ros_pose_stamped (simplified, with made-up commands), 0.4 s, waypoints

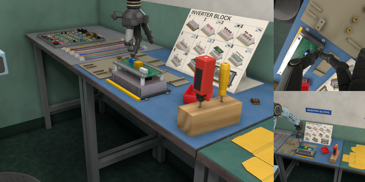R 683 -172 118, 0 0 -100, 90 44 0, 1, tips 0 -13 176, 30 125 157, 0 11 175, -30 125 156. Base. Camera -87 -1140 457, 58 71 -40, 78 -63 0
pose: {position: {x: 0.6834, y: -0.1723, z: 0.1181}, orientation: {x: -0.529, y: -0.849, z: 0.000, w: 0.001}}
gripper: {position: 0.0009}
thumb: {thumb_x: 0.0000, thumb_y: -0.0133, thumb_z: 0.1758}
index: {index_x: 0.0303, index_y: 0.1252, index_z: 0.1566}
middle: {middle_x: 0.0000, middle_y: 0.0109, middle_z: 0.1750}
ring: {ring_x: -0.0303, ring_y: 0.1254, ring_z: 0.1560}
base: {forward: 0.0000, left: 0.0000, turn_left: 0.000}

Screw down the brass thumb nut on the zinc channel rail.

pose: {position: {x: 0.6838, y: -0.1720, z: 0.1182}, orientation: {x: -0.169, y: -0.986, z: 0.000, w: 0.004}}
thumb: {thumb_x: 0.0000, thumb_y: -0.0132, thumb_z: 0.1758}
index: {index_x: 0.0303, index_y: 0.1268, index_z: 0.1549}
middle: {middle_x: 0.0000, middle_y: 0.0113, middle_z: 0.1743}
base: {forward: 0.0001, left: 0.0000, turn_left: 0.000}
